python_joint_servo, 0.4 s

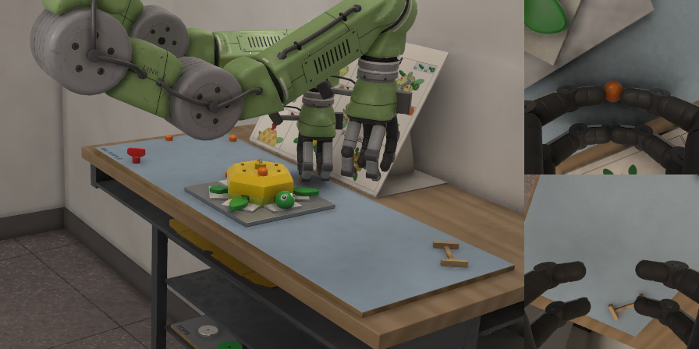R joints 7 -9 62 65 105 165 65, 495 -250 129, 0 0 -100, 84 54 0, 40, tips 19 -28 131, 18 28 131, -18 28 131, -18 -28 131. L joints -16 42 4 47 144 112 39, 625 39 12, 0 0 -100, 51 86 0, 11, tips 18 14 130, 18 -13 131, -18 -6 127, -18 6 127. Torso joints 721. Base. Camera -344 -1142 522, 55 77 -31, 82 -57 5
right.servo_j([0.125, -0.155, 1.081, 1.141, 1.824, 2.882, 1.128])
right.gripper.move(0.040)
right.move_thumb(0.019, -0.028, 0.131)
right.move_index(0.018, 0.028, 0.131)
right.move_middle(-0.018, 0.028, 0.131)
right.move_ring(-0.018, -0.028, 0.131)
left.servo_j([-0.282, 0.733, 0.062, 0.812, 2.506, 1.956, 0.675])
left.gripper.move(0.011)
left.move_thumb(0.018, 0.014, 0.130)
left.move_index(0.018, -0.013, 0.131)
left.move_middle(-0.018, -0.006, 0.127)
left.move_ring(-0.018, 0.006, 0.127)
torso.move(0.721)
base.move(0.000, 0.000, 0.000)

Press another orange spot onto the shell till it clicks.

right.servo_j([0.125, -0.157, 1.082, 1.142, 1.824, 2.883, 1.128])
right.move_middle(-0.018, 0.027, 0.131)
left.servo_j([-0.291, 0.672, 0.142, 0.886, 2.430, 2.094, 0.584])
left.gripper.move(0.000)
left.move_thumb(0.018, 0.006, 0.126)
left.move_index(0.018, 0.000, 0.124)
left.move_middle(-0.018, -0.002, 0.125)
left.move_ring(-0.018, 0.001, 0.125)
